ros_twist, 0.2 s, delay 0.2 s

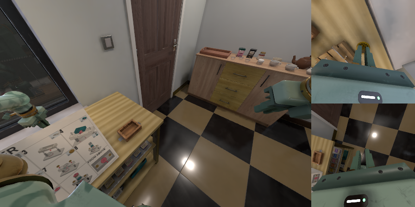R 479 -192 346, 48 10 -87, 18 -98 -1, 14. L 253 776 50, 3 1 -100, 88 47 3, 10. Base. Camera 148 31 570, 69 28 -67, 37 -93 0

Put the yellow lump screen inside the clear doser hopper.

right_twist: {linear: {x: 0.000, y: 0.000, z: 0.000}, angular: {x: 0.00, y: 0.00, z: 0.00}}
right_gripper: {position: 0.014}
left_twist: {linear: {x: 0.069, y: -0.098, z: 0.187}, angular: {x: 0.00, y: 0.00, z: 0.00}}
left_gripper: {position: 0.000}
cmd_vel: {linear: {x: 0.000, y: 0.000}, angular: {z: 0.00}}
